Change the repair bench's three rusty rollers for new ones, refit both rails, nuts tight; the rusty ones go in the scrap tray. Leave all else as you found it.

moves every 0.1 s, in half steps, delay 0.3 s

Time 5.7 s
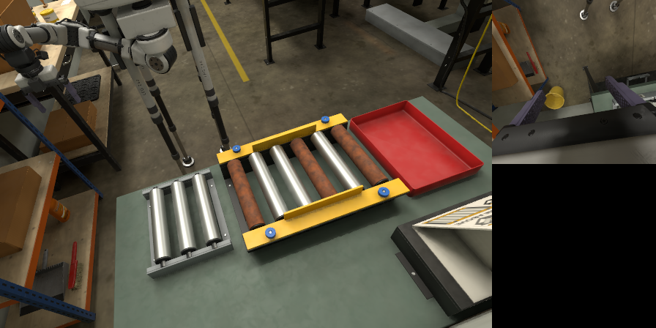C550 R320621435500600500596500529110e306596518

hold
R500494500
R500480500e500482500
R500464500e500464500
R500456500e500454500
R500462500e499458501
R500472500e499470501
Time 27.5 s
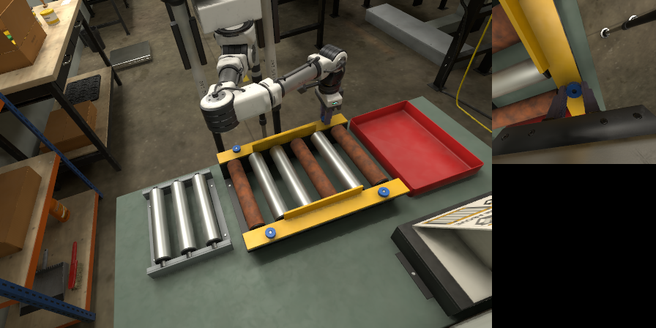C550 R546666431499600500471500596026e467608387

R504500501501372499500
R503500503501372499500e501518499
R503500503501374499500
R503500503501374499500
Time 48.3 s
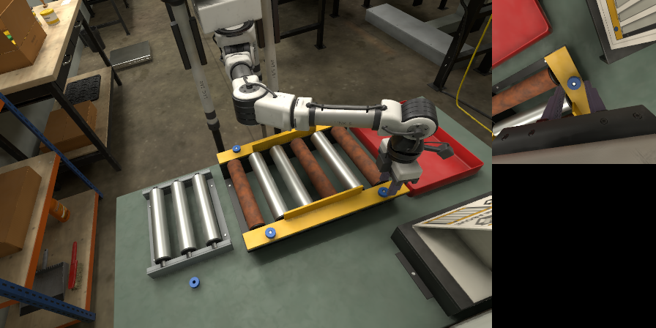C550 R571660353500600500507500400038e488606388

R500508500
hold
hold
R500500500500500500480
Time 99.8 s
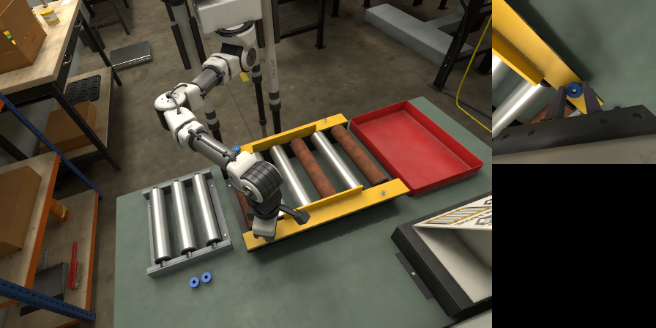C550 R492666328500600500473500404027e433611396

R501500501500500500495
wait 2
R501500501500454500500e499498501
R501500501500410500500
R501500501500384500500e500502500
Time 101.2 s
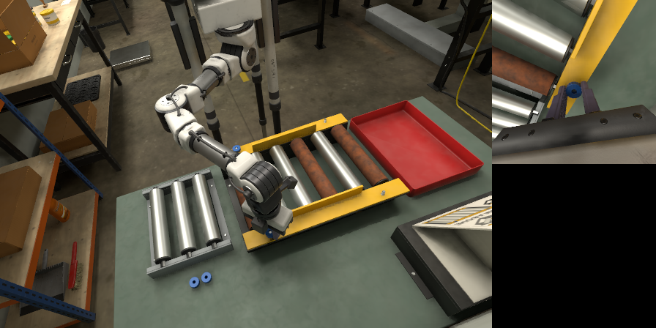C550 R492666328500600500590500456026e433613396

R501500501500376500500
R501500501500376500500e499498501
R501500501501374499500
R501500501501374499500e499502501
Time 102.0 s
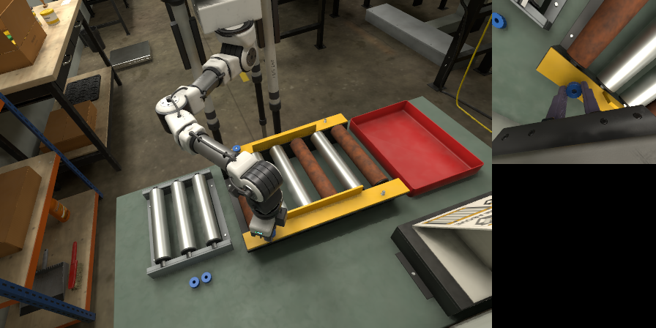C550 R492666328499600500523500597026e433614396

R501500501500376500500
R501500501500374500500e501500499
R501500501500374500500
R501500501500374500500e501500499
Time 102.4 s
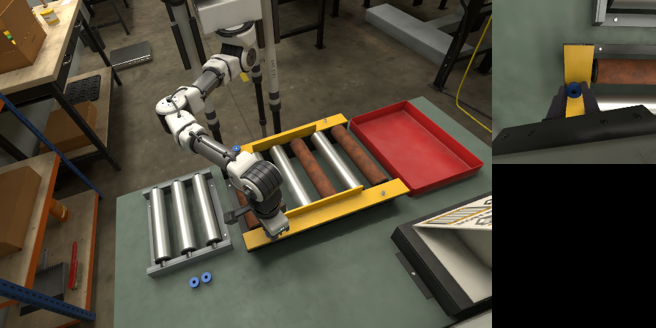C550 R492666328499600499438500579026e433614396

R501500501500378500515
R501500501500396500509
R501500501500428500500e501498499
R501500501501498499500
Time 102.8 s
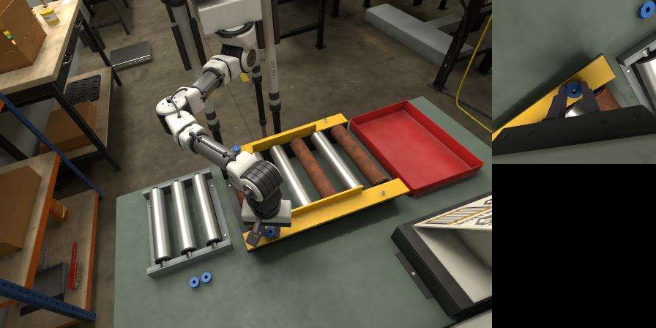C550 R492666328500600499401500490026e433615396

R501500501500568500500
R500500500500608500500e501496499
R500500500500622500500
R499498499500624500500e500496500
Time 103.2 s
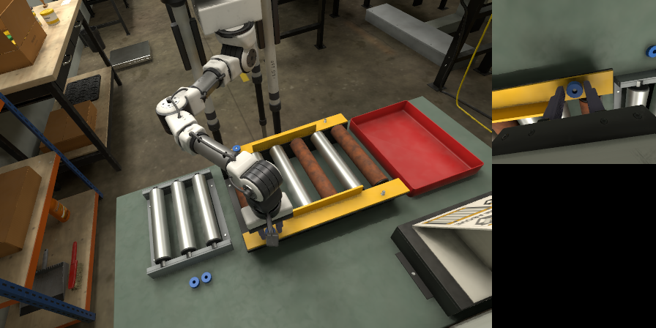C550 R492666328500600500402500482035e433615396

R500500500500626500500
R500500500500626500500e499496501
R500502500500626500500
R499500499500624500500e500496500
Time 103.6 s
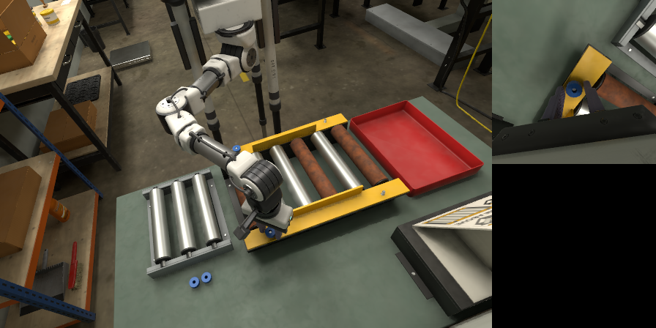C550 R492665328500600499417500555035e433615396

R500500500501624499500
R500500500501626499500e499496501
R500502500501626501500
R500498500501624501500e504490498
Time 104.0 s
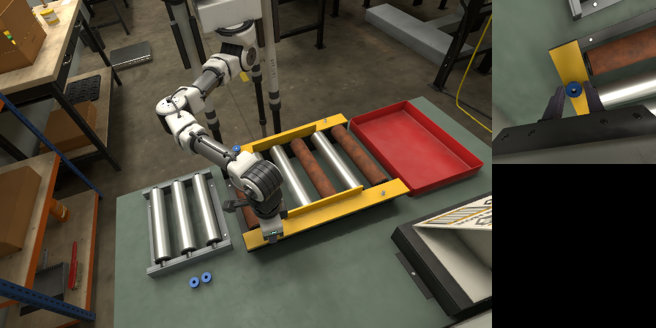C550 R492665328500600500503500600035e433614396

R501498501500624500500
R499500501500626500500e500494500
R500500500500626500500
R500500500500624500500e501494499
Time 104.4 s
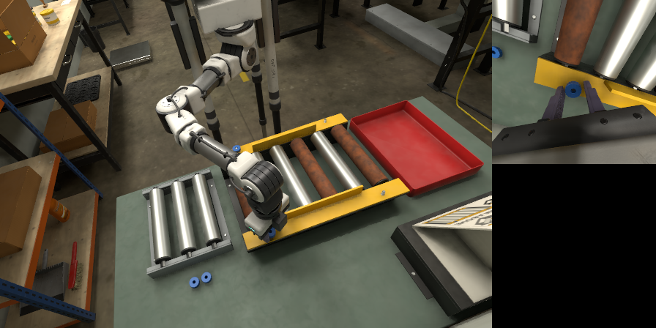C550 R492666328500600500573500569035e434614396

R500500500500624500500
R500500500500626500500e500494500
R500502500500626500500
R500500500500624500500e500494500
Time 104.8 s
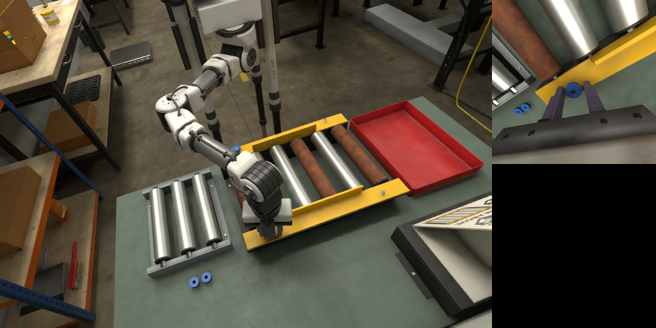C550 R492665328500600500599500486035e433613396

R500500500500624500500
R500498500500626500500e499494501
R500500500500622500487
R500500500500604500500e499494501
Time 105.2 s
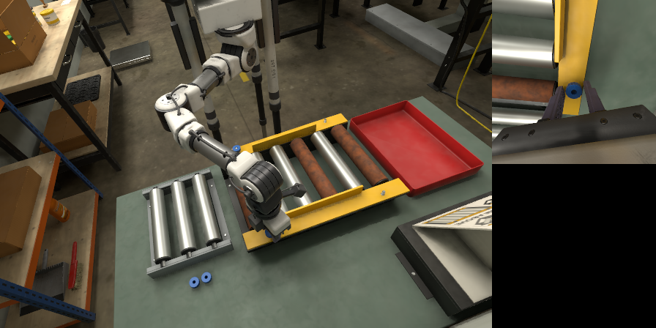C550 R492665328500600500551500414035e433612396

R500500500500574500500
R500500500500502500500
R500500503500432500500e500500500
R500498503500390500500
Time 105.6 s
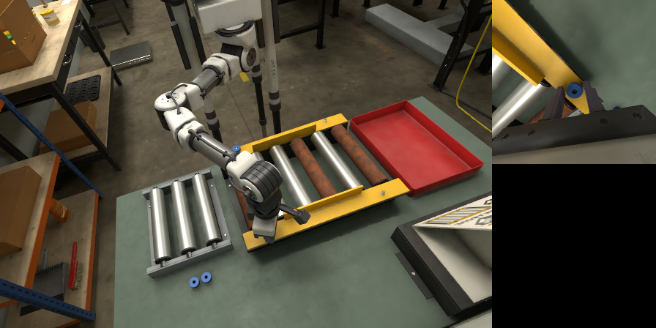C550 R492665328500600500474500404031e433611396

R500498500500378500494e500504500
R500498500500374500500
R500498500500374500500e500502500
R500498500501374499500
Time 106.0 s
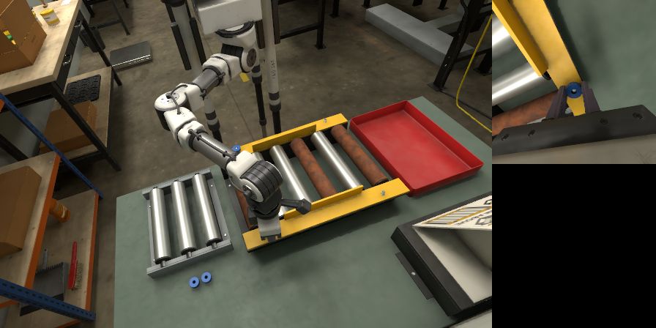C550 R492665328500600500521500402027e433611396

R500498500500374500500e499500501
R500498500500376500500
R500498500500376500500e499502501
R500496500500374500500
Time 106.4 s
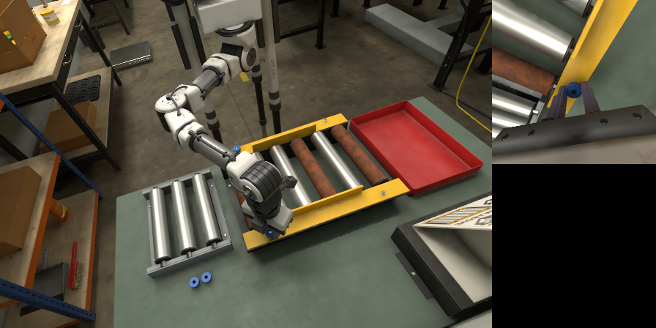C550 R492665328500600501590500456027e433613396

R500496500500374500500e499500501
R503496500500374500500
R503496500500374500500e501496501
R503496500500374500500
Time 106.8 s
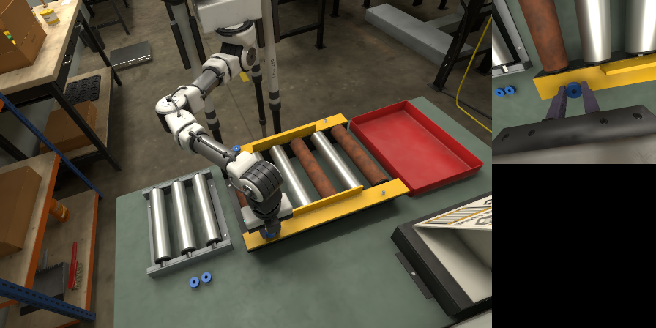C550 R492665328499600500590500543027e433614396

R501496501500376500500e500498500
R501496501500376497500
R501496501500374497500e496500502
R501494501500374500500
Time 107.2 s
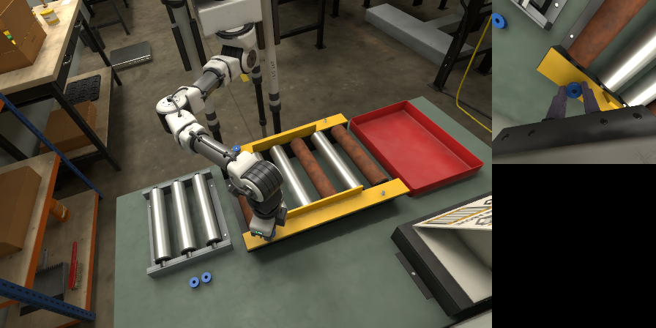C550 R492665328499600500523500597027e433614396

R501494501500374500500e500500500
R501494501500374500500
R501500501500374500500e500500500
R501502501500376500500
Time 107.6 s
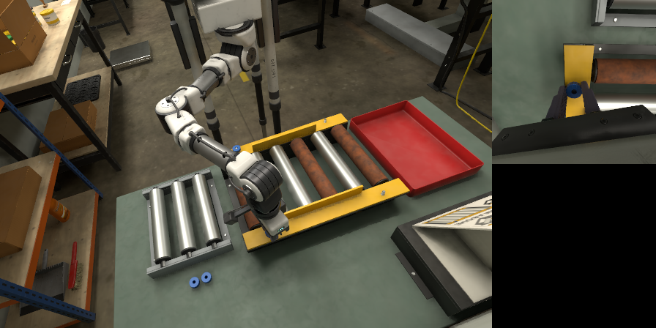C550 R492665328499600500438500578027e433614396

R501500501500378500500e501500499
R501500501501396499500
R501500501501420499500
R501500501500454500500
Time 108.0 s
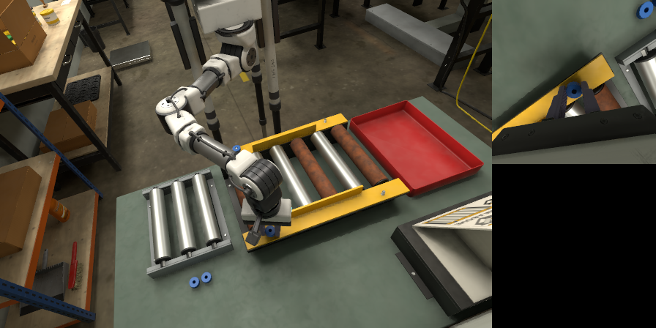C550 R492664328500600499400500501027e433615396

hold
hold
hold
R500480500e501482501
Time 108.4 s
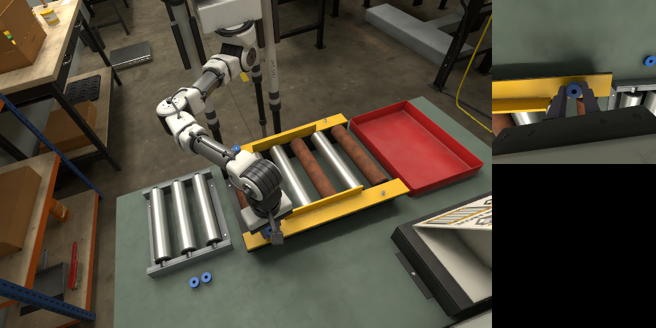C550 R492664328500600499411500454027e433615396

R496460499501504499500e503472500
R476444491500526500500
R449442479500554500500
R418462464500578500500
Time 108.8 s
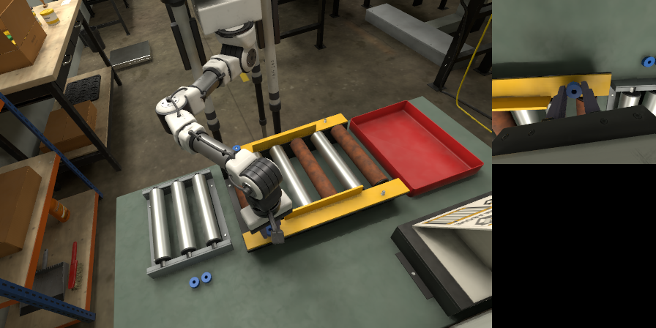C550 R492662328500600500411500454027e433614396

R400484454500592500500e483488509
R388500452500598500500e483492509
R390510453500600500500e489496506
R400538457499600501500e493516502
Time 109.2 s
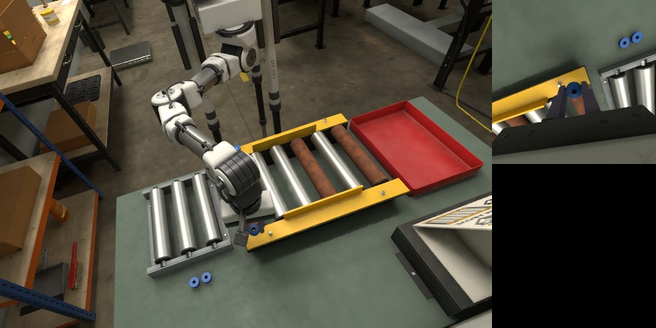C550 R480653323500600500400500494027e432609397

R416564464499600501500e494526500
R446592476500600503500
R473606488500594500500
R493606496500566500500
